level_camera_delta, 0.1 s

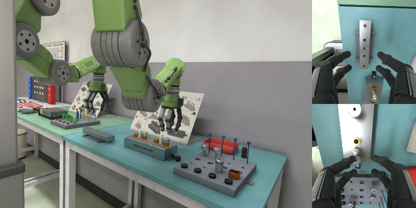R 73 203 860, 0 100 1, 58 -1 81, 36, tips 18 -26 147, 18 26 147, -18 26 147, -18 -26 146. L -292 170 1043, 0 100 0, 63 0 78, 60, tips 18 38 147, 18 -38 147, -18 -38 147, -18 38 147. Base. Camera 299, 1 12 99, 100 -6 0

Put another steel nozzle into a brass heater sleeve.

R552501472499519500499t500499500i500500500m500500500r500500500 L500500500500500500501t500500500i500500501m500500501r500500501
